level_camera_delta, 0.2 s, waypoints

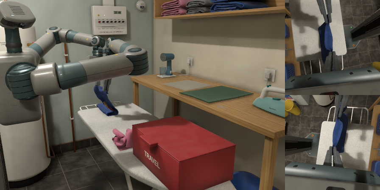R -214 330 1398, -25 96 13, 88 17 45, 5. L -282 328 1536, -2 95 -30, -88 -16 -45, 4. Base. Camera 1369, 0 25 97, 100 2 0

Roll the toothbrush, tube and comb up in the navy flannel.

R482510491498499502502 L482510491498500502498 B500500500
